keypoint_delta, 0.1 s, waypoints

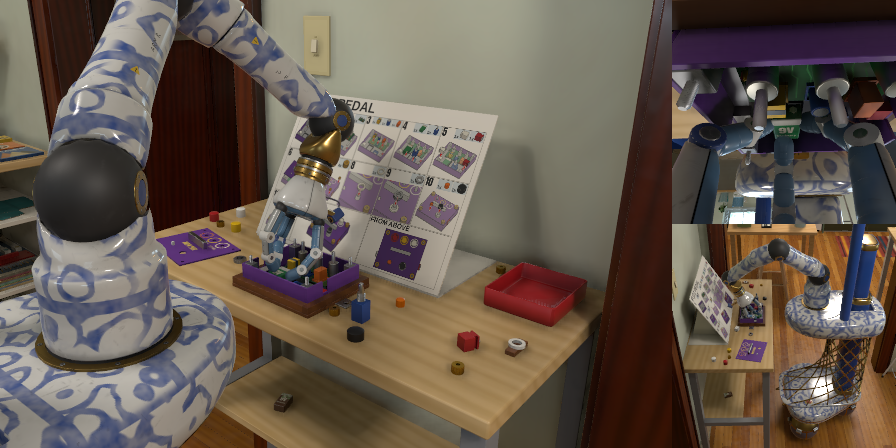R -92 397 905, -34 86 -38, 33 -27 -90, 18, tips 0 -19 146, 20 12 147, -8 4 141. Base. Camera 432, 0 34 94, 100 0 0

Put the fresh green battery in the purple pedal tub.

R499501499505495487496503512t500508496i491488494m499501501 B500500500
